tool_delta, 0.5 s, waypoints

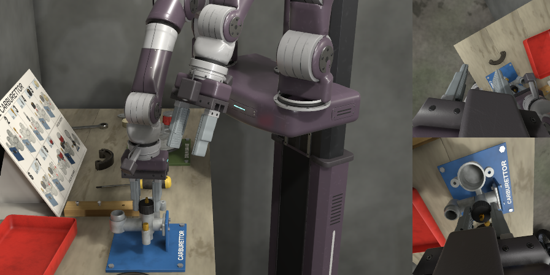R -130 649 1172, 0 100 0, 100 0 -9, 35. L -34 431 996, -26 91 -32, -78 0 63, 49. Base. Camera 1583, 0 39 92, 100 0 0

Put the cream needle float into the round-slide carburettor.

R502500495500500502511 L500500500500500500500 B500500500
